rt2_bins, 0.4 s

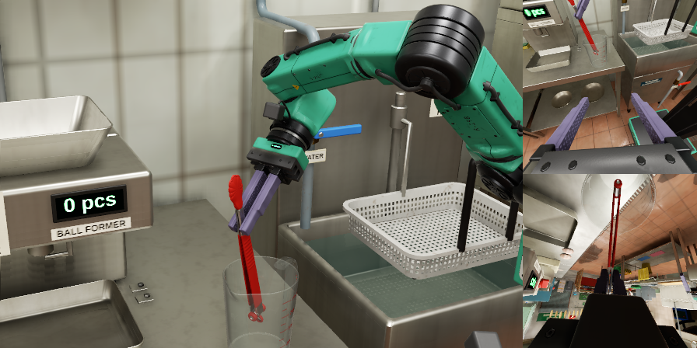R 438 -350 250, 66 38 -64, -50 87 0, 9. L 403 24 183, -15 -83 -53, -98 18 -1, 80. Camera 804 475 686, -40 -84 -37, -91 42 3

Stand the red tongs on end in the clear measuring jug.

0 126 127 92 129 125 127 240 128 128 128 128 128 128 0
